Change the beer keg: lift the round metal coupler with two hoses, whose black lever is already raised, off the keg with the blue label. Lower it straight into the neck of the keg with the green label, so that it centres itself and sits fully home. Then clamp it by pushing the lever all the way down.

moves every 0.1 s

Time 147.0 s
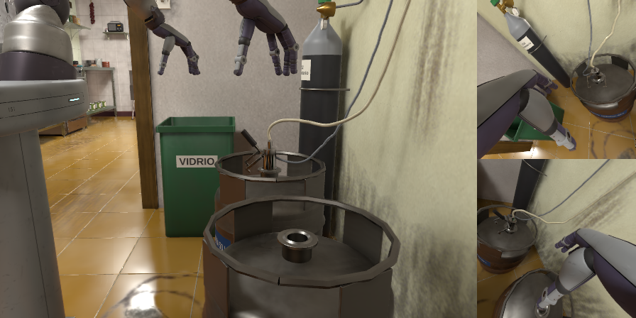C514 R513497446501600500580499561105t516488636i528615637m505616638r482616634 L452499543501600500421501439106t517512636i528385637m505384638r482384634

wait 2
Lr501510502
Lr504541499
Lr506569479
Lr505568459
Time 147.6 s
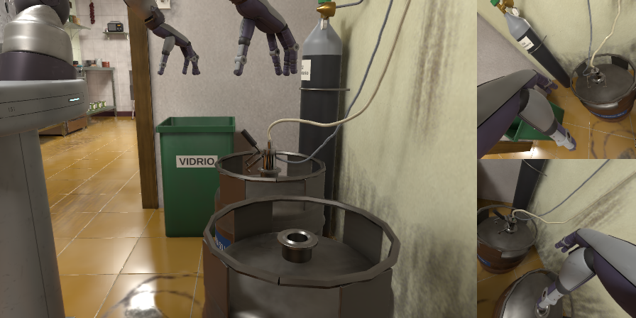C514 R513497446501600500580499561105t516488636i528615637m506616638r482616634 L452499543501600500421501439106t517512636i528385637m506384638r486426632

Lr503541464
Lr501515479
Lr500505490
Lr500503491
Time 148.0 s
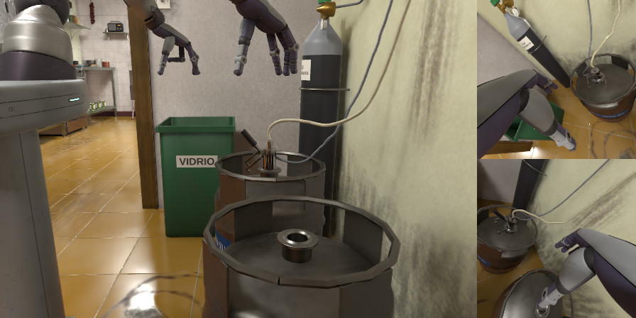C514 R513497446501600500580499561105t516488636i528615637m505616638r482616634 L452499543501600500421501439106t517512636i528385637m505384638r489467595

R501499496500501500500 L504502500500499500500
R503498490500502500500 L509504499501496499500
R506496478501503500500 L520509499502492499500
R508493465501505501500 L532514498504488499500
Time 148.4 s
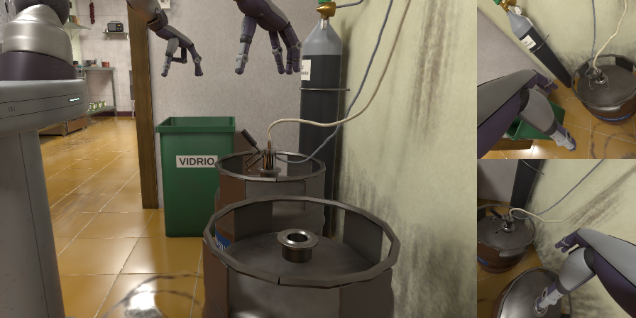C514 R515496442501600501581499559105t516488636i528615637m505616638r482616634 L456501543502600502425502434106t516512636i528385637m505384638r489469588

R511492455501507501500 L542519497504484500500
R511490450501508501500 L545520497504482501500
R510491447501510501500 L546521498504482501500t500494501i499506501m500506500
R508491446501511501500 L545521498503482501500t500489501i499511501m500512500
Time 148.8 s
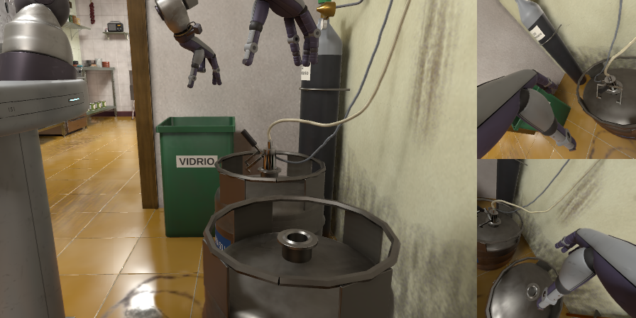C514 R519492421500600502588499548105t516488636i528615637m506616638r482616634 L475509542499600508444506417106t517511636i528387638m506386638r489469588

R506492446501511501500 L544520497502482501500t500488501i499512500m500512500
R503492446500511501500 L544520497501482500500t500488500i499510500m500512500
R500492446500510501500 L544520498499482499500t500489500i499510500m500512500
R498492446500510501500 L545520499498482498500t500496500i500502500m500502500
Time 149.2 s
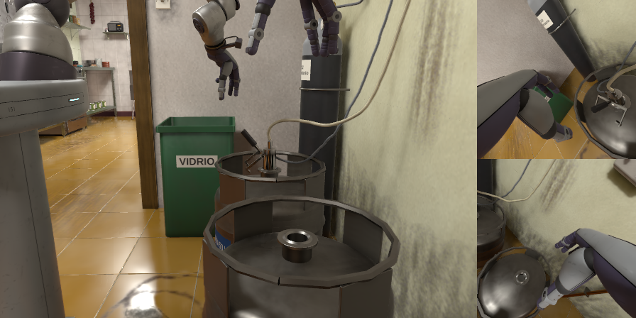C514 R521488397499600504594499533105t516488636i528615637m505616638r482616634 L494518540496600508469506405077t517495637i527401638m505402638r489469588

R496494446500511501500 L545520498497482496500t500483500i499509500m500508499r500501496
R493494447500512501500 L544522499496483495500t500496500i500502500m500503500r500501500
R490494447500512501500 L542525499495485494500i500503500m500504500r500500501
R488494448500511501500 L538530500495487493500i500500499
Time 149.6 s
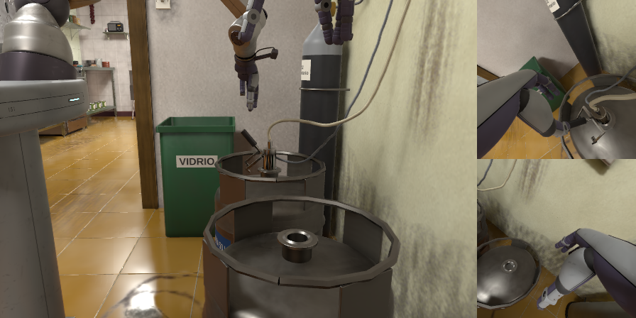C514 R518485374499600505599500516105t516488636i528615637m505616638r482616634 L513528539500600501494501400064t517487637i526406638m505407638r489470588

R487495450500509501500 L531535500496491495500
R486495453500508501500 L523539501t500501500i500501500
R488497463499507501500 L516540501500500498500
R492498475499505501500 L512541501
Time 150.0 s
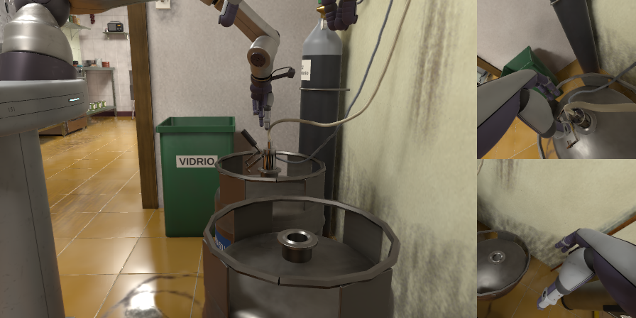C514 R513483354499600505600501504105t516488636i528615637m506616638r482616634 L524545539504600497502497400066t517489637i526407638m506407638r489469588

R496499488 L508534501
R498500496 L505523501
L503512501
L501505500
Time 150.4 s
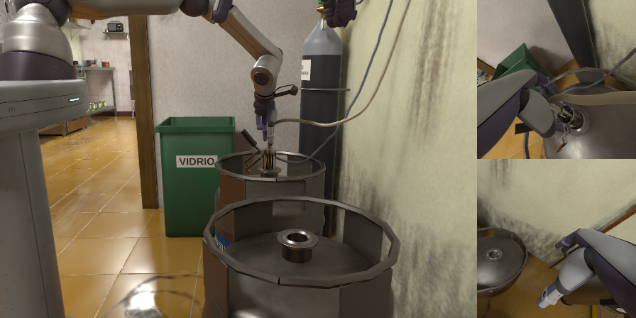C514 R512483351498600505600502502105t516488636i528615637m505616638r482616634 L526555539505600497502497400065t517489637i526407638m506407638r489469588

hold
hold
L500500500
L500504499t500496500i500505500m500505500
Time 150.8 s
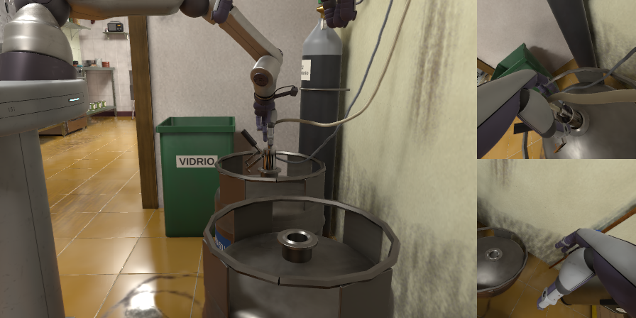C514 R512483351498600505600502502105t516488636i528615637m505616638r482616634 L526556539506600498502497400065t517489637i526408638m506407638r489469588

L499508498
L499512498500499500500t500497500i500501500m500501500
L499514498t501486498i500506499m500507498r500501497
L498513498t500498500i500502500m500502500r500500499
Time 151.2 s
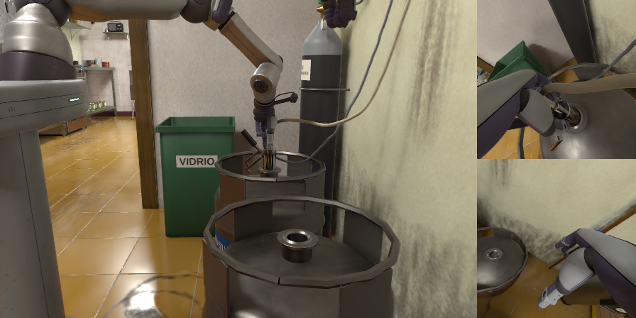C514 R512483351498600505600502502105t516488636i528615637m506616638r482616634 L526561538505600497502497400050t517480636i526414638m505414637r489470587

L498510498t500490499i499507499m500507499r500501497
Lt499506501i500498500m500497501r500500502
L500502499
Lr500499502
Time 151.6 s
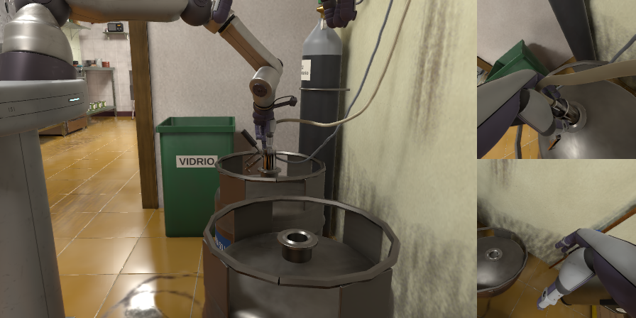C514 R512483351498600505600502502105t516488636i528615637m505616638r482616634 L525563538506600498502497400054t516483637i526413638m505413638r489470588

hold
L501500500t500496500i500503500m500503500
L503500500501500502500t500494500i500505500m500505500
L505501499501499503500t500493499m500505500
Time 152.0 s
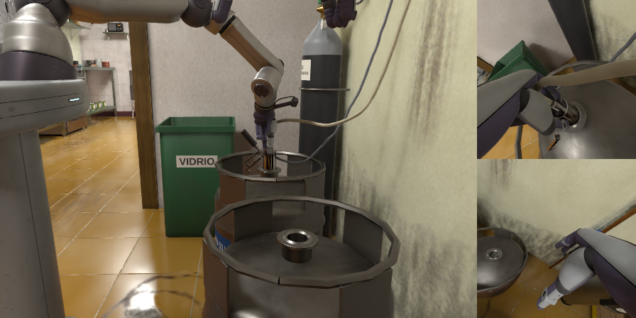C514 R512483351498600505600502502105t516488636i528615637m505616638r482616634 L526563537504600498503498400048t516480637i525416638m506416638r489469588

Li500504500m500505500
Lt500496500i500504500m500505500
L500500500t500497500i500504500m500505500
Lt500497500i500504500m500505500
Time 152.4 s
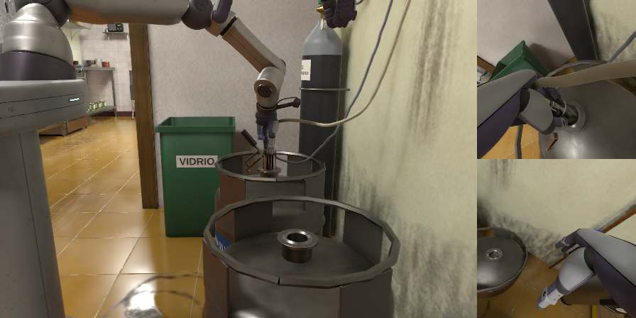C514 R512483351498600505600502502105t516488636i528615637m505616638r482616634 L527563537503600498503498400040t516477637i525420638m506420638r489469588

Lt500495499i500502500m500503499
Lt502480495i499509498m500510496r500501496
Lt503467490i499516496m500516494r500502495
Lt503464487i499518495m500518492r500501495
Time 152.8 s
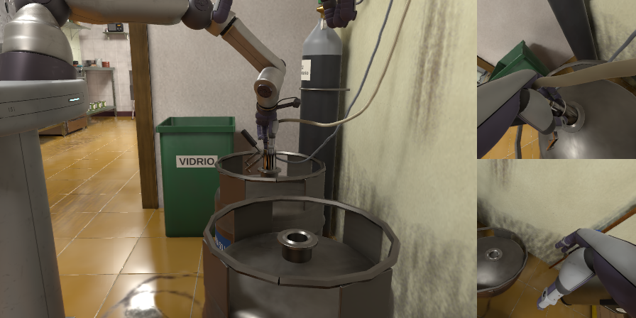C514 R512483351498600505600502502105t516488636i528615637m506616638r482616634 L527564537503600498503498400036t517474636i525422638m506422638r489471584

Lt503464487i499519495m500519493r500501495
Lr500501495
Lr500501495
Lr500501495
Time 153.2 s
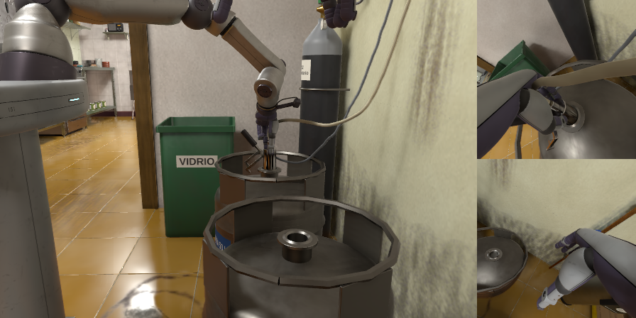C514 R512483351498600505600502502105t516488636i528615637m505616638r482616634 L527564537503600498503498400036t517474636i525422638m505422638r489472578

Lm500520492r500501495
Lr500501495
Lr500500495
hold
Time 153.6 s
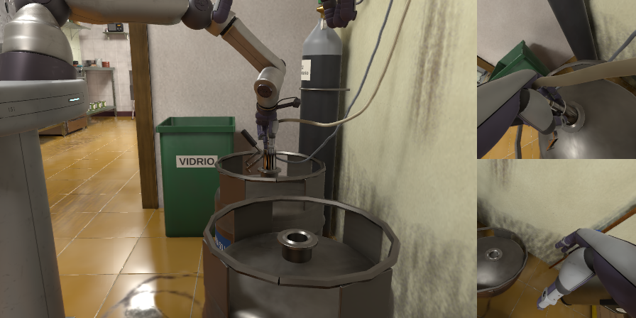C514 R512483351498600505600502502105t516488636i528615637m506616638r482616634 L527564537503600498503498400036t517474636i525422638m506422638r489472572

hold
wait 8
L500493500
L500487500
L501479500
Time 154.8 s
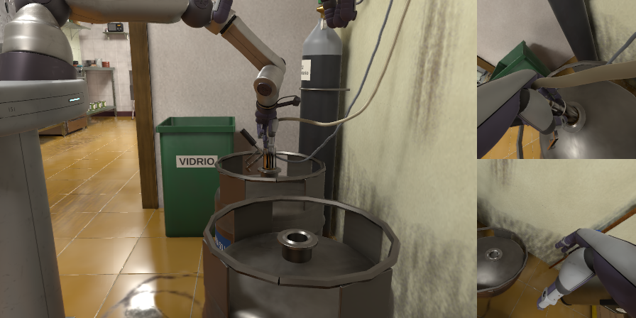C514 R512483351498600505600502502105t516488636i528615637m505616638r482616634 L527562537503600498503498400036t517474636i525422638m505422638r489472571

L501471500500501500500
L501462500
L500459497500502500500
L500462483500504500500
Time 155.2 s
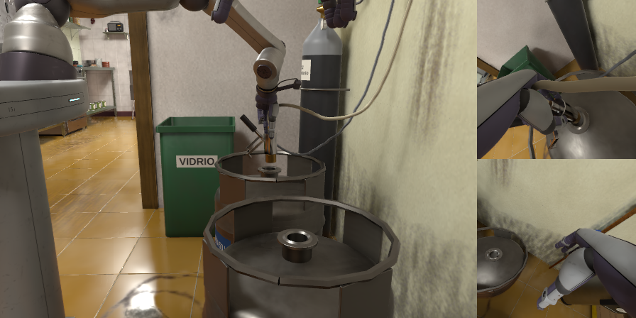C514 R512483351498600505600502502105t516488636i528615637m505616638r482616634 L527548537503600498501498400036t517474636i525422638m505422638r489472571

L501469467500505501500
L501481454500505501500
L501491449500504501500
L501497447500505501500t502465487r500500499
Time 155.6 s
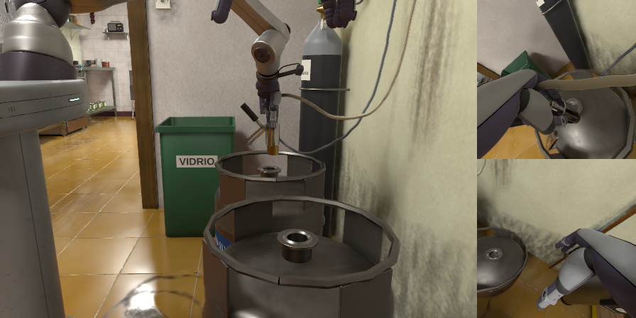C514 R512483351498600505600502502105t516488636i528615637m505616638r482616634 L527540519503600498494499400036t517474636i525422638m505422638r489472571

L501498447500505500500
L501499448500505500500
L501499447500505501500
L501498447500506501500
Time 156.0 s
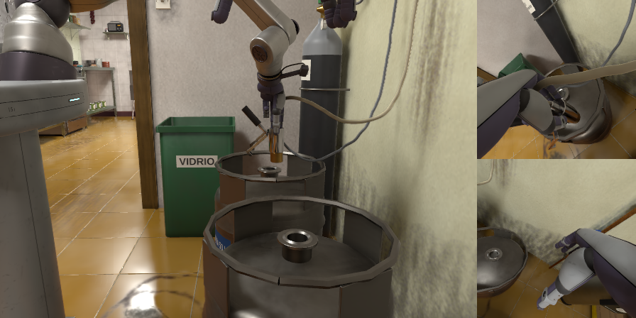C514 R512483351498600505600502502105t516488636i528615637m505616638r482616634 L528540496502600499487499401036t517474636i525422638m505422638r489472570

L502497447500506500500
L501498447500506500500
L501498447500506501500
L501498447500506501500
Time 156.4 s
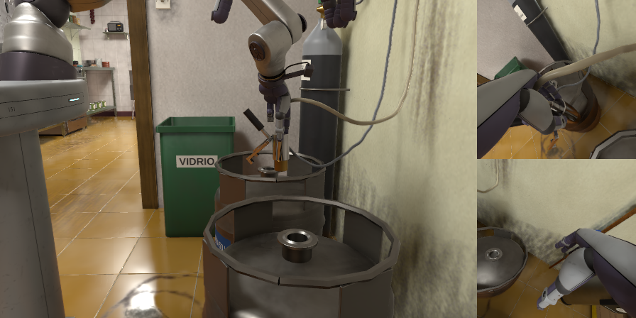C514 R512483351498600504600502502105t516488636i528615637m506616638r482616634 L528540473502600499478499402036t517474636i525422638m506422638r489472570

L502497447500506501500
L501498448500506500500
L501498447500506500500
L501498447500505500500
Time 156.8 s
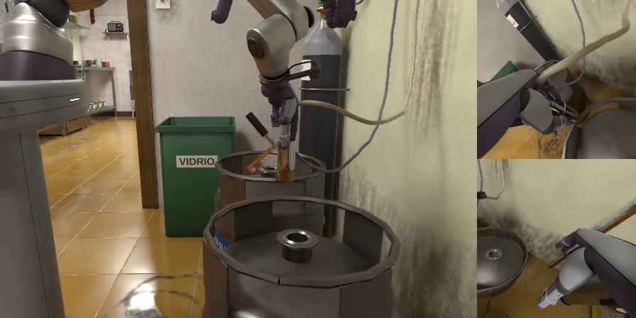C514 R512483351498600505600502502105t516488636i528615637m505616638r482616634 L529540450501600499469500405036t517474636i525422638m506422638r489472570

L502498447500505500500
L502498447500505500500
L502498447500504500500
L501500449500504500500
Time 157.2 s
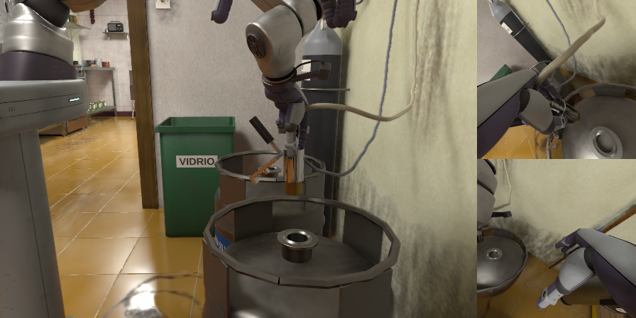C514 R512483351498600504600502502105t516488636i528615637m505616638r482616634 L530540427501600499463500407036t517474636i525422638m506422638r489472570

L501503452
L501512463500502500500
L501521475
L500521488
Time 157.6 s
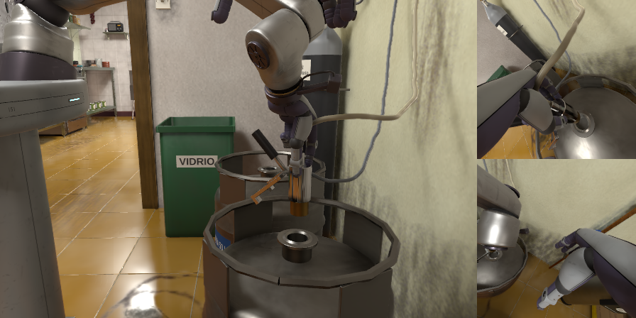C514 R512483351498600505600502502105t516488636i528615637m505616638r482616634 L530546411501600500460500408036t517474636i525422638m506422638r489472570

L501515496499501500500
L501506500
hold
Lt501465487
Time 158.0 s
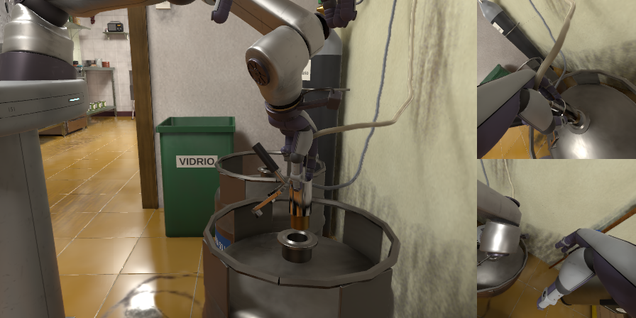C514 R512483351498600505600502502105t516488636i528615637m505616638r482616634 L530550410501600499460499409036t517474636i525422638m505422638r489472570

L500498501
hold
L500498500
hold
